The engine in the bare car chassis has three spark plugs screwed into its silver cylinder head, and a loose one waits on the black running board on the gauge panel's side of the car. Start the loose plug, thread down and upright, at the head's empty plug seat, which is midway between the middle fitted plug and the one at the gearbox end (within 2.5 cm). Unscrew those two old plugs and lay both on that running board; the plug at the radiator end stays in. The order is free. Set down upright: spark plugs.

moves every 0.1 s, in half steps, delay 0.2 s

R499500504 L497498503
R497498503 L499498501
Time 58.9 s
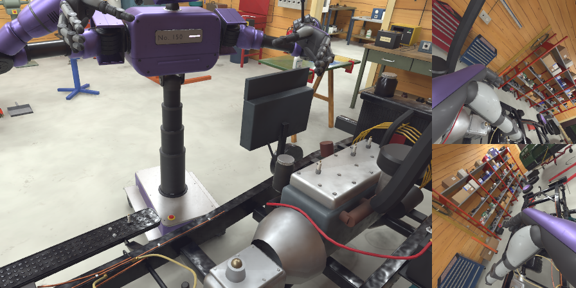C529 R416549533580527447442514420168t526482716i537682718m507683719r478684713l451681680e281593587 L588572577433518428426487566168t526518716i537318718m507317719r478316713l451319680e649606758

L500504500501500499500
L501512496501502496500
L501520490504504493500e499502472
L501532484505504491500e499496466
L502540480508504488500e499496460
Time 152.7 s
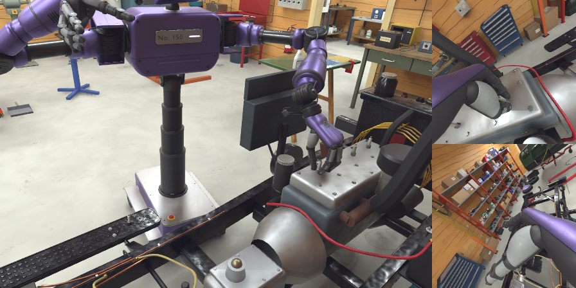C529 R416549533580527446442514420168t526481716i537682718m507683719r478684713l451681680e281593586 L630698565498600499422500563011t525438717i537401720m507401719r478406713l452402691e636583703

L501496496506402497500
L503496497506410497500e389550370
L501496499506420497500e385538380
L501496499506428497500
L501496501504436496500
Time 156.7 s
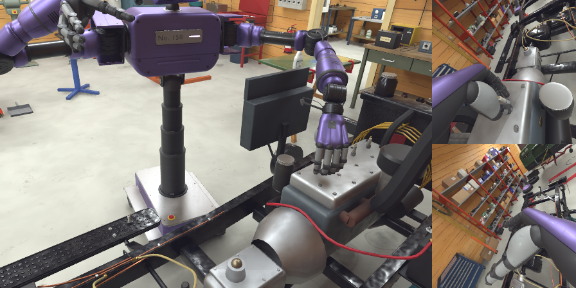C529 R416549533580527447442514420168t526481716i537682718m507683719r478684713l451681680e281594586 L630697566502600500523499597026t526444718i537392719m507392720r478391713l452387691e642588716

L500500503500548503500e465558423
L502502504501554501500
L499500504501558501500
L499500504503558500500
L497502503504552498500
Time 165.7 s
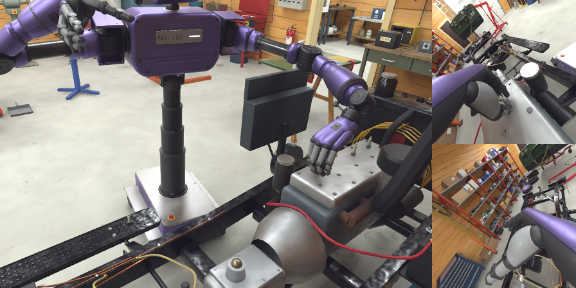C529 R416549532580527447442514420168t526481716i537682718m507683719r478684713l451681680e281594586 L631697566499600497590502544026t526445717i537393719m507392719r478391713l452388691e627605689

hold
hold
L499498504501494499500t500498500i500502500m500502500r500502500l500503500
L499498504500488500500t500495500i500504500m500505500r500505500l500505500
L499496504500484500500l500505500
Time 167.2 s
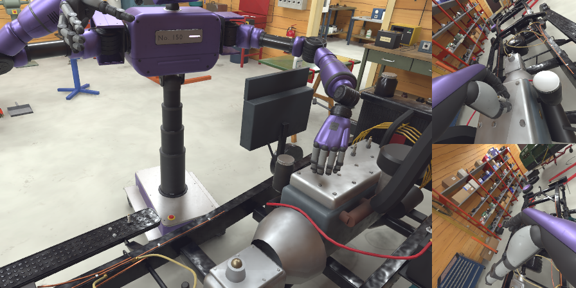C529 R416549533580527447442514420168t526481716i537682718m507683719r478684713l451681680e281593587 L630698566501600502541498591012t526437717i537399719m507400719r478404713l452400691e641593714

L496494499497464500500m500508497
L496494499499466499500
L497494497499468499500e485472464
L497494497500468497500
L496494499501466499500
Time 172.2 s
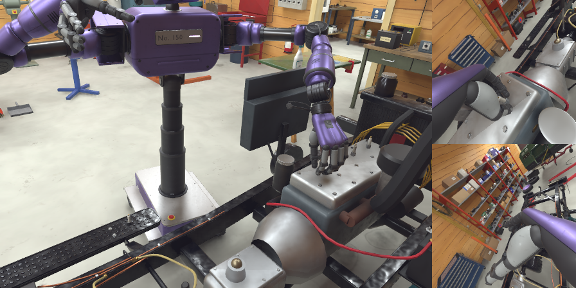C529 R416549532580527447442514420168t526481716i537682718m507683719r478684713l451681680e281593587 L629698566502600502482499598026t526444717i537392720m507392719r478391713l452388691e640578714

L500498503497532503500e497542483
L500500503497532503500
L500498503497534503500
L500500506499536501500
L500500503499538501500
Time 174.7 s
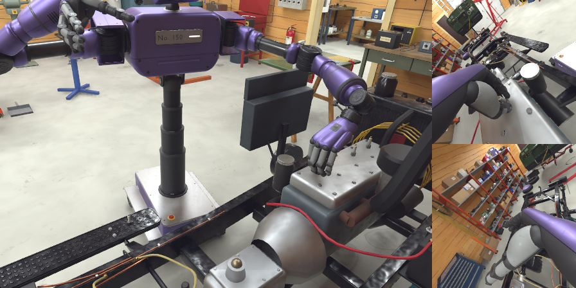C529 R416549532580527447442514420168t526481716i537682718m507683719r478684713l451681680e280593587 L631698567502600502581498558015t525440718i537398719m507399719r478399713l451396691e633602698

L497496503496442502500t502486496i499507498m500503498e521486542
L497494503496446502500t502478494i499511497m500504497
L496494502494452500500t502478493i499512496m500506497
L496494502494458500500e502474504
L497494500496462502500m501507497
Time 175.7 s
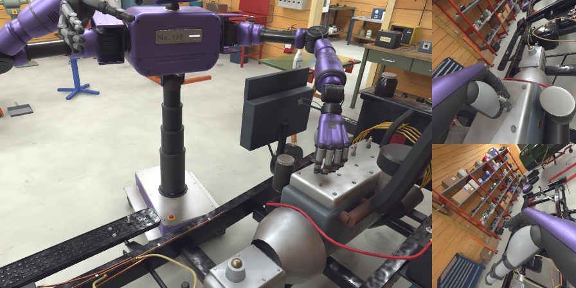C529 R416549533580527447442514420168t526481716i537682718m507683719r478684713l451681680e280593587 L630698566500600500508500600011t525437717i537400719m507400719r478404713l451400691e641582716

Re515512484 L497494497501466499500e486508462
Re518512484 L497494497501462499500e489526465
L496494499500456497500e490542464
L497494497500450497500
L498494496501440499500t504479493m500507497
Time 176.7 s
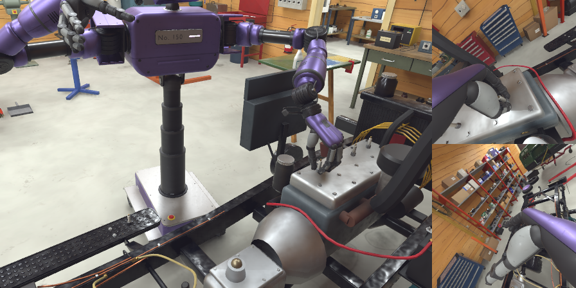C529 R416549533580527447442514420168t526481716i537682718m507683719r478684713l451681680e281593587 L630698565499600499423500563011t525437717i537400719m507400719r478404713l451400691e636582703

L504494496507404496500e392540358
L503494497507410496500
L503494500506418497500e387544384
L503494500503426497500
L501494501503438497500
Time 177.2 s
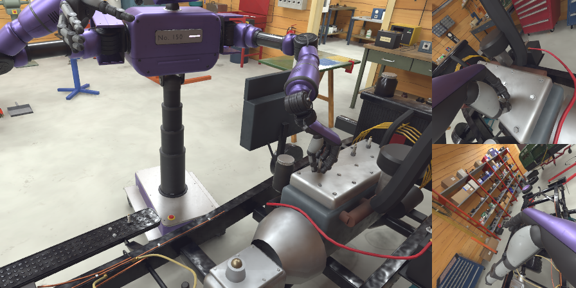C529 R416549532580527446441514420168t526481716i537682718m507683719r478684713l451681680e281593586 L631698564498600499405498469011t524438717i537401719m507400719r478404713l451400691e612589670

L502494504503446497500e389550416
L502492507503454497500
L500488508501464496500
L499486510500478497500
L499486510500490497500
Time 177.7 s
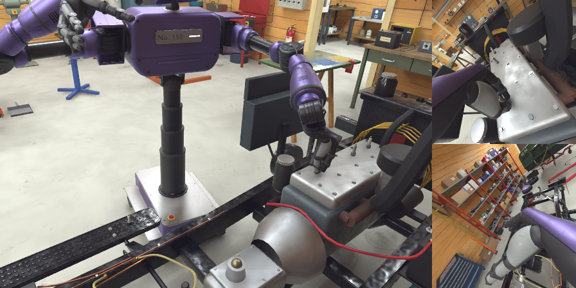C529 R416549532580527446441514420168t526481716i537682718m507683719r478684713l451681680e281593586 L631698564498600501432499426010t525436717i537401719m507399720r478404713l451400691e596595657

hold
hold
L497488509499502499500
hold
Lt503480494m501509496l500501500
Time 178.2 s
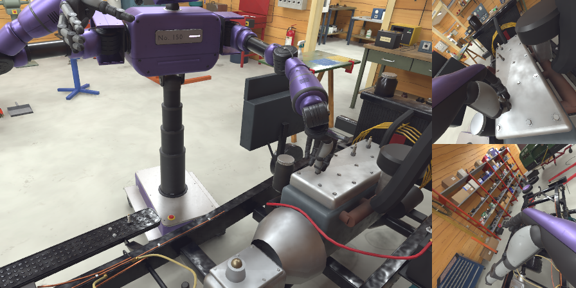C529 R416549532580527447442514420168t526481716i537682718m507683719r478684713l451681680e281593587 L631697564499600501441500419010t526436717i537401719m507399720r478404713l451400691e592597654

hold
L497490509500504500500t502490497i500505498m500505498
L499494507500508500500t500501500i500501500m500501500l500499500
L499496507500518500500t500502500i500499500m500499500r500498500l500497500
L499498504500528500500t500502500i500497500m500497500r500497500l500496500
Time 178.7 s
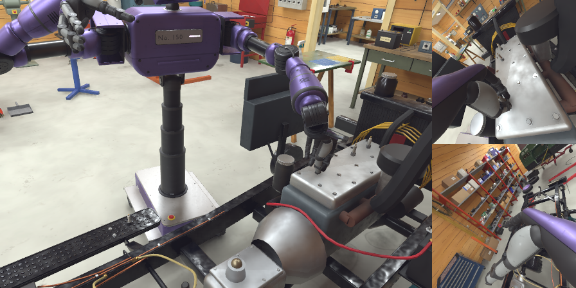C529 R416549532580527447442514420168t526481716i537682718m507683719r478684713l451681680e281593587 L631697564500600500439500421010t526436717i537401719m507399720r478404713l451401691e593597655

L497500503499540501500t500502500i500496500m500495500r500495500l500495500
L496500502500550503500t499504499i500495500m500493499r500491500l500491500e528486523
L497498503500560503500t499506500i500495500m500496499r500490500l500491500
L494496503500568503500t499505500
L493496504500576503500t500502501i500498501
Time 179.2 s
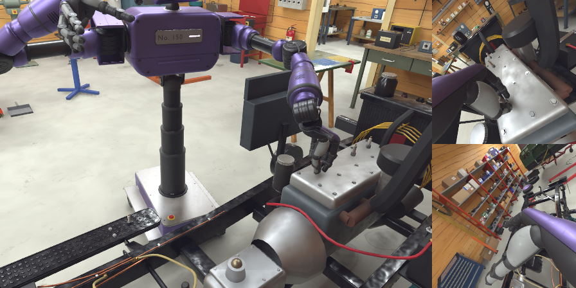C529 R416549532580527447442514420168t526481716i537682718m507683719r478684713l451681680e280593587 L631697564500600500415501448021t526442717i537396719m507392720r478396713l451392691e607589666

L495498506500586503500t500500501i500499501e562480566
L495498506499596504500e571482585
L495496506499602504500e571488594
L496496507499600504500e567500598
L497496509497590506500e554510589
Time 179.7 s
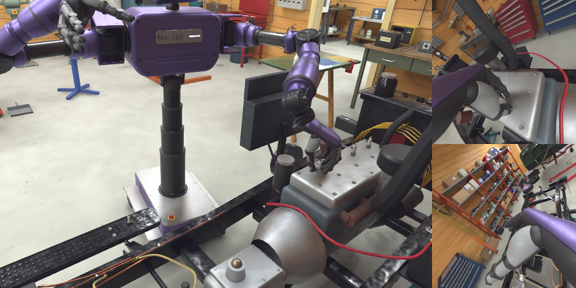C529 R416549532581527447442514419168t526481716i537682718m507683719r478684713l451681680e280593587 L630697564502600502404501528027t526445718i537393720m507392719r478391713l451388691e628580689

L497496509496580507500e541512574
L499496507495570506500e529516554
L500496506495562506500e517508535
L500496506496554504500
L502492504494546503500e503512506
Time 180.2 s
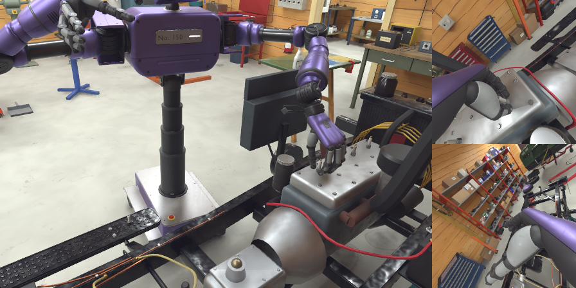C529 R416549533580527447442514420168t526481716i537682718m507683719r478684713l451681680e280593587 L630698565502600503449498586026t526445718i537393720m507392719r478391713l451388691e638578708

L500496506494540503500e501520499
L503498503496536502500
L503492500497532503500
L500496506499532504500
L499500504497532503500
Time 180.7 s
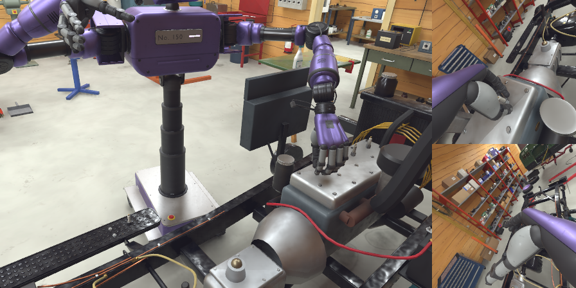C529 R416549532580527447442514420168t526481716i537682718m507683719r478684713l451681680e280593587 L630697566502600501497499600026t526445718i537393720m507392719r478391713l451388691e641580715

L503500503499534501500
L502498504499536501500
L499498504499538501500
L500500503500542503500e477560448
L500500503500546503500
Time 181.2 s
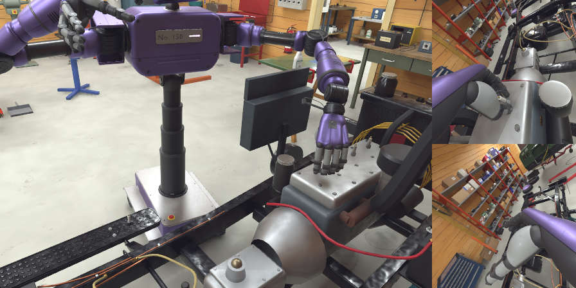C529 R416549533580527447442514420168t526481716i537682718m507683719r478684713l451681680e281593587 L630697566502600500531499595026t526445718i537393720m507392719r478391713l451388691e641592715

L500498503500552503500
L499500504501558501500
L499500504503558500500e432540374
L497502503506556500500
L497498503504546498500
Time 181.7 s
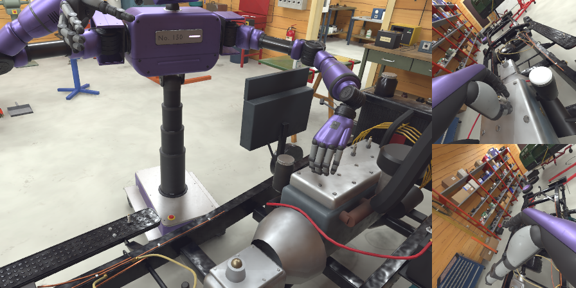C529 R416549533580527447442514420168t526481716i537682718m507683719r478684713l451681680e281593586 L631697566501600498570501572026t526445718i537393720m507392719r478391713l451388691e637601706

L495500506504534498500
L496500507506520497500
hold
hold
hold
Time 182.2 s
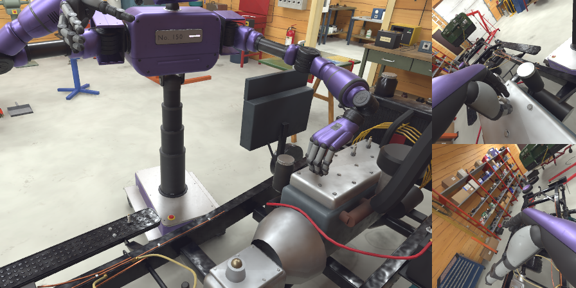C529 R416549533580527446442514420168t526481716i537682718m507683719r478684713l451681680e281593587 L631697567499600498592501538026t526445718i537393720m507392719r478391713l451388691e625604687

L499498504501494499500t501496500i500503500m500503500r500502500l500503500
L499496504500488500500t501493500i500506500m500505500r500505500l500506500
L497496506500484500500i500506500m500505500
L497496503499480499500t500494500i500506500m500505500r500505500l501506500
L497498503497470500500t500499499i500501499m500505500r500505500l501506500e510504512
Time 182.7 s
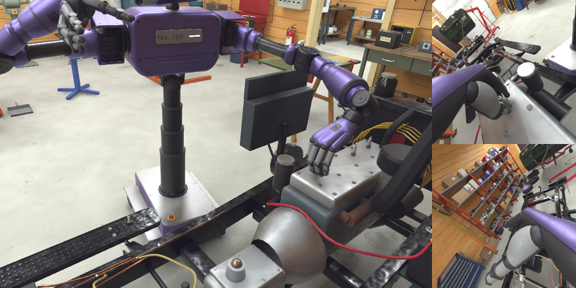C529 R416549532580527447442514420168t526481716i537682718m507683719r478684713l451681680e281593587 L631697567500600500590499544018t527440718i537396720m507395719r478394713l451392691e627604690

L497498503497458500500t500499499m500505500r500505500
L499498501496448502500m500506500r500505500l500505500
L499494501496442502500t501493498i499504499m501501499r500505500
L497494503496442502500t501485496i499508498m501501498e520486540
L494494503494448503500t502477493i499513496m501504497
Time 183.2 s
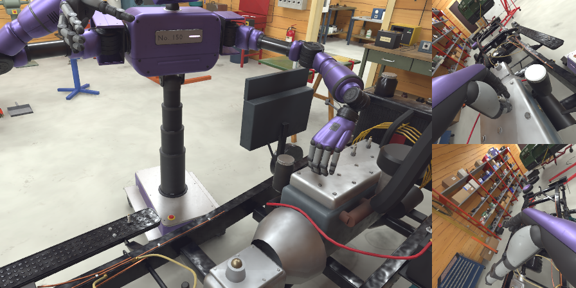C529 R416549532580527447442514420168t526481716i537682718m507683719r478684713l451681680e281593587 L630698566502600502571497570014t526440718i537398719m506401720r478401713l452399691e635600702

L496494502494454503500t503476493i499513496m500506497e506476514
L496494502496456502500
L496494499497460500500t504478493
L496494499497464497500
L496494499499466499500
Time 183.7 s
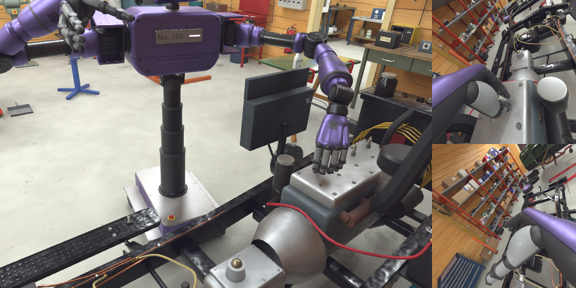C529 R416549533580527447442514420168t526481716i537682718m507683719r478684713l451681680e280593587 L630698566500600501525499597011t525437717i537399719m507400719r478405713l452402691e641587715

L496494499499466499500
L496494499499466499500
L496494499500466497500
L496494499501466499500e484506458
L497496497501462499500e487524464
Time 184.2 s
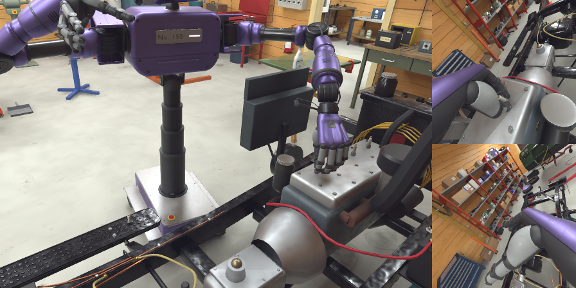C529 R416549533580527447442514420168t526481716i537682718m507683719r478684713l451681680e281593587 L630698566500600500491500600011t525437717i537399719m507400719r478405713l452402691e640577715

L497496497501456499500e489540462
L497496497501450499500
L498496496501440499500
L498494496501432499500
L500496494503422497500
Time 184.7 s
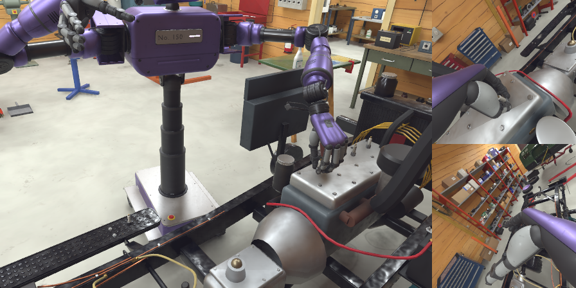C529 R416549533580527447442514420168t526481716i537682718m507683719r478684713l451681680e281593587 L630698566499600500450500586011t525437717i537399719m507400719r478405713l452402691e639581710

L501496493503412497500e432518374
L503494494506404497500
L504494493506400497500e403534358
L504496496506404497500e394540361
L503496497506410497500
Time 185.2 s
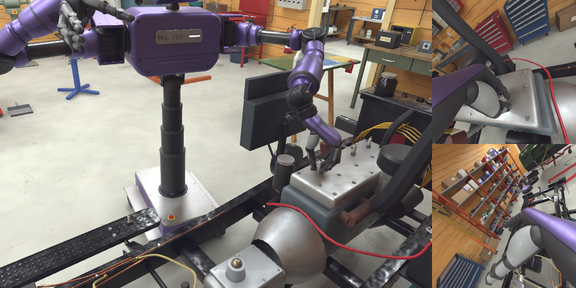C529 R415549533580527446441514420168t526481716i537682718m507683719r478684713l451681680e282593586 L630698565498600498402498522011t524437717i537400719m507400719r478405713l452402691e626584686

L504496498506418497500e384542378
L503494500506426497500
L503494500504438496500
L502494504503446497500
L502492507501454496500
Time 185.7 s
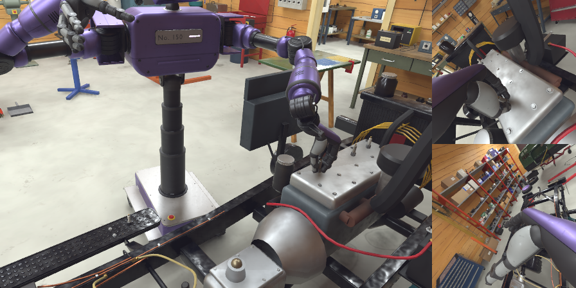C529 R415549532580527446441514420168t526481716i537682718m507683719r478684713l451681680e282593586 L631697564498600500413498450010t525436717i537401719m507399720r478405713l452402691e608590666

L500488508501464496500
L499486510500478494500
L498488511498490496500t503480493m501509496
hold
L499488510
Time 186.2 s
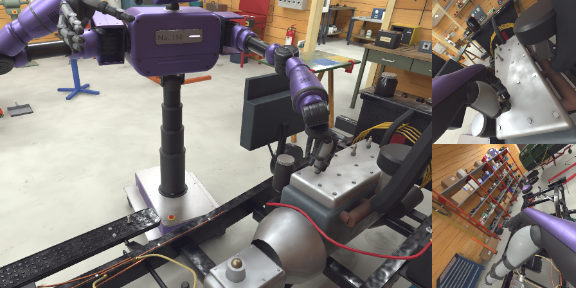C529 R416549532580527447442514420168t526481716i537682718m507683719r478684713l451681680e281593586 L631697564499600501441500420010t525436717i537401719m506398720r478405713l452402691e592598654

hold
L500490508500504500500t501490497i500505498m500504498
L500494508500510500500t500501500i500501500m500501500
L499496507500518500500t500502500i500498500m500498500r500498500l500498500
L499496504500528500500t500502500i500497500m500497500r500497500l500497500e497500500
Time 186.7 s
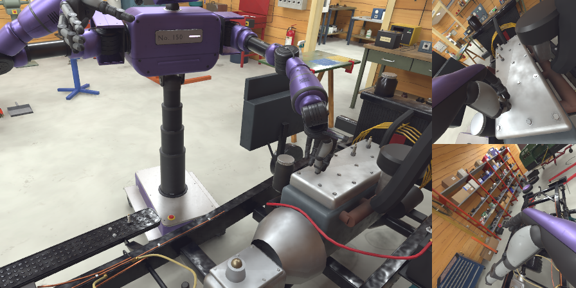C529 R416549532580527447442514420168t526481716i537682718m507683719r478684713l451681680e281593587 L631697564499600500439500421011t525436717i537401719m506398720r478405713l452402691e594597656

L499498501500540500500t500502500i500496500m500496500r500495500l500495500
L496498502500552503500t500505500i500494500m500494500r500490500l500490500
L496498504500560503500t500505500m500496500r500490500l500489500e541484532
L496498504500566503500i500496500m500498499
L494496503500574503500t501501500r500497500
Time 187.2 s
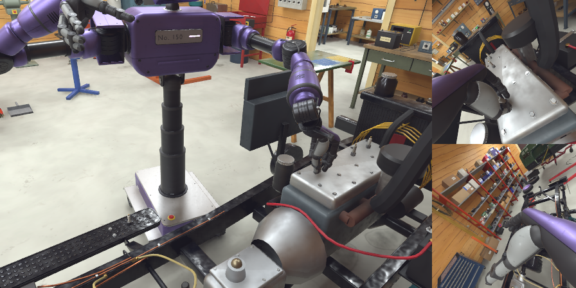C529 R416549532580527447442514420168t526481716i537682718m507683719r478684713l451681680e280593587 L631697564500600501414501448022t525442718i537395719m507393720r478396713l452393691e608589666

L494496503500586503500e562480566
L495496506499598504500
L496496507499602504500e573490595
L497496509499600504500e564498595
L496496507497590506500e554508589
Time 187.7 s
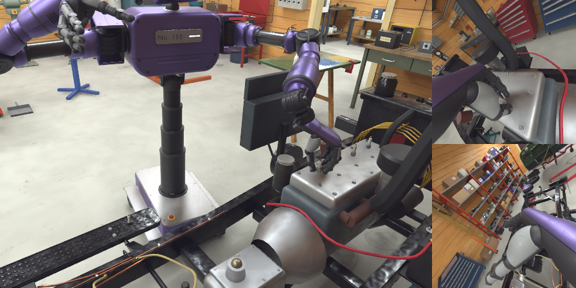C529 R416549532581527447443514419168t526481716i537682718m507683719r478684713l451681680e280593587 L630697564502600502404501528026t526444718i537392719m507392719r478391713l452387691e628580689

L497496506495580506500e541516571
L500494506495570506500
Re522514479 L502494507496562504500e515508533
L500494506496554504500e506502514
Re519508482 L500494503494546503500
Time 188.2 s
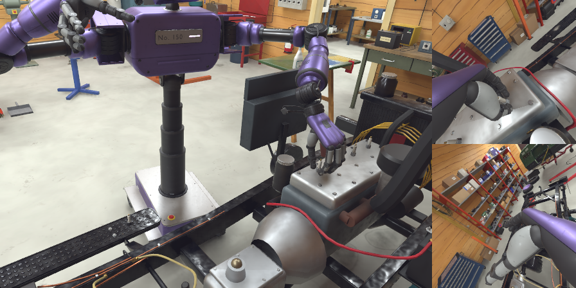C529 R416549533580527447442514420168t526481716i537682718m507683719r478684713l451681680e280593587 L629697565502600503454498589026t526444718i537392719m507392719r478391713l452387691e639578710

L502496504494540503500
L503494503494536503500
L504494504497534503500
L501496501499532501500
L500498503499532501500
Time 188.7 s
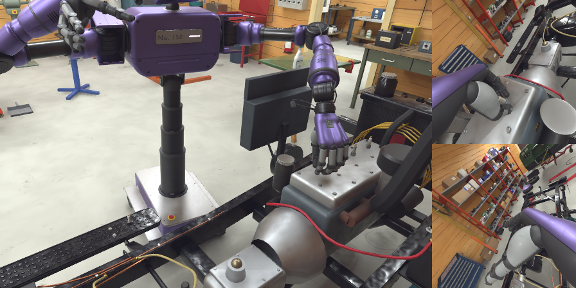C529 R416549533580527447442514420168t526481716i537682718m507683719r478684713l451681680e280593587 L630697566502600501493499600026t526444718i537392719m507392719r478391713l452387691e641579715

L502498504499534501500
L502498504497536503500
L500498503499538504500e484564461
L500500503500542503500
L500500503501546501500
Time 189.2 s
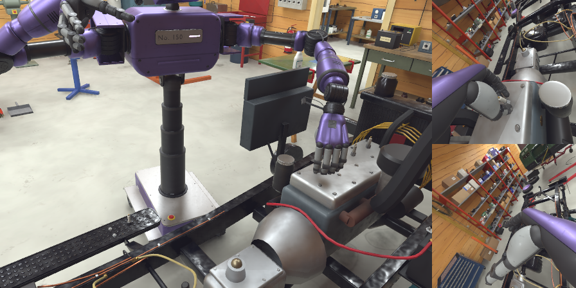C529 R416549533580527447442514420168t526481716i537682718m507683719r478684713l451681680e280593587 L630697566501600500531500595026t526444718i537392719m507392719r478391713l452387691e641591715

L499500504501552501500
L500500506501556501500e447548399
L499500504503558500500
L500500503503558500500
L496500504504548498500
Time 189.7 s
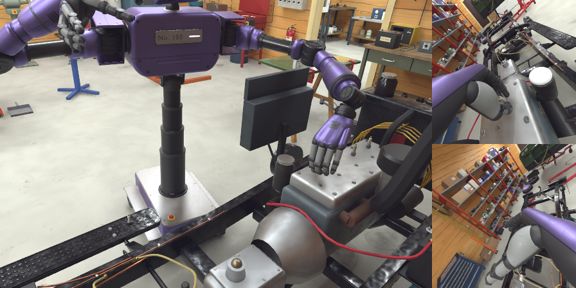C529 R416549533580527447442514420168t526481716i537682718m507683719r478684713l451681680e281593587 L631697567501600498569501572026t526444718i537392719m507392719r478391713l452387691e637600706

L495502506507534498500
L495500506506518497500
hold
hold
hold
